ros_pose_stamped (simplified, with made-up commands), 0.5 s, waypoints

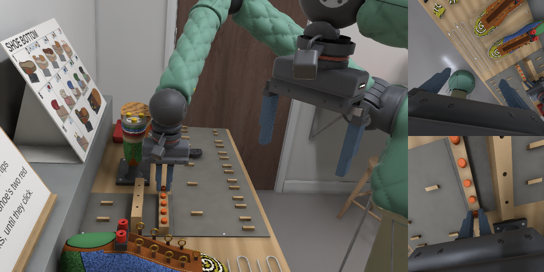R 666 -500 36, 0 0 -100, 75 -66 0, 13. L 769 -116 318, 0 0 -100, 0 -100 0, 110. Camera 1215 81 524, -70 -59 -40, -67 73 10
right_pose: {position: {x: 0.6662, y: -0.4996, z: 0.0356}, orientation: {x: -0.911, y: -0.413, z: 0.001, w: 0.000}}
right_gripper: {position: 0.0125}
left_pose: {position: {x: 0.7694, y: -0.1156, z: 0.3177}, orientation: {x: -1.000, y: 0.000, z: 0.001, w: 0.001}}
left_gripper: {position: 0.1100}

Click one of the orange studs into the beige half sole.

right_pose: {position: {x: 0.6561, y: -0.5225, z: 0.1555}, orientation: {x: -0.911, y: -0.412, z: 0.001, w: -0.001}}
right_gripper: {position: 0.0000}
left_pose: {position: {x: 0.7691, y: -0.1155, z: 0.3179}, orientation: {x: -1.000, y: 0.000, z: 0.001, w: 0.001}}
